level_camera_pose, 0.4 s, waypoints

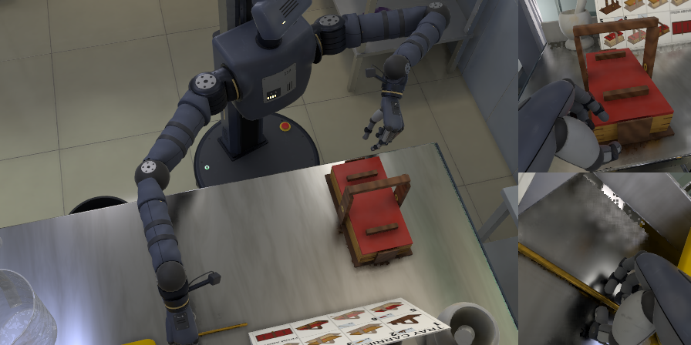R -153 1550 367, 0 100 0, 22 0 -97, 9, tips 18 29 106, 18 64 107, 6 43 74, -10 40 66, -21 39 60. L 343 1443 907, -47 82 -33, -37 16 92, 18, tips 15 -24 124, 15 -70 125, 6 -44 74, -10 -40 66, -21 -39 59. Base. Camera 2396, 1 87 49, 100 -1 0
R462887342500600500522500403009t500500500i500500500m500500500r500500500l500500500 L586861477453582467463516592018t500500500i500500500m500500500r500500500l500500500 B500500500

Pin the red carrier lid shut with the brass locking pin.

R462888342500600500522500403002t500505500i501494500m500500501 Lt500501500i499500500
